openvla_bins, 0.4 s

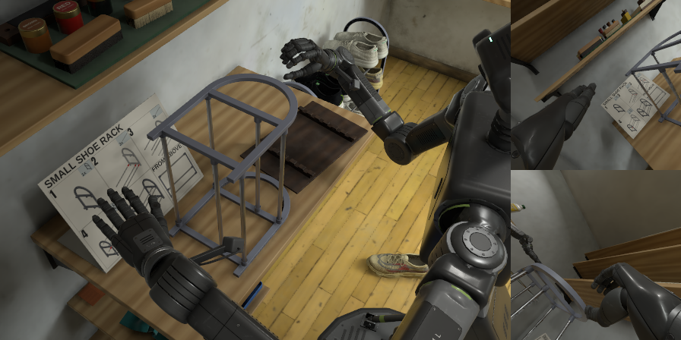R 87 -260 1318, -84 47 -28, 2 -50 -87, 32, tips 15 23 125, 21 71 126, 4 70 125, -12 71 122, -27 73 109. L -192 130 887, -27 33 90, 52 84 -15, 30, tips 55 -104 74, 27 -144 96, 4 -153 102, -18 -145 98, -40 -120 88. Base. Camera 1170, 0 -69 -73

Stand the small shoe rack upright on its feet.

139 148 120 117 116 138 86 128 128 128 128 128 128 128 128 128 128 128 128 128 128 128 128 129 128 128 128 128 78 128 128 128 128 128 128 128 128 128 128 128 128 128 128 128 128 128 128
